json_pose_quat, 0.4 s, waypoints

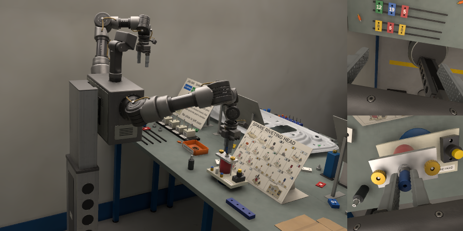R 542 -340 164, 1 0 -100, 10 -100 0, 18. L 389 419 462, 0 0 -100, 0 -100 0, 110. Base. Camera -649 -1840 961, 47 82 -32, 88 -47 7
{"right": {"position": [0.542, -0.340, 0.164], "rotation": [0.001, 0.999, 0.050, 0.003], "gripper": 0.018}, "left": {"position": [0.389, 0.419, 0.462], "rotation": [0.001, 1.000, 0.000, 0.001], "gripper": 0.110}, "base": [0.000, 0.000, 0.000]}

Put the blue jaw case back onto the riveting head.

{"right": {"position": [0.541, -0.339, 0.156], "gripper": 0.000}, "left": {"position": [0.389, 0.419, 0.461]}}
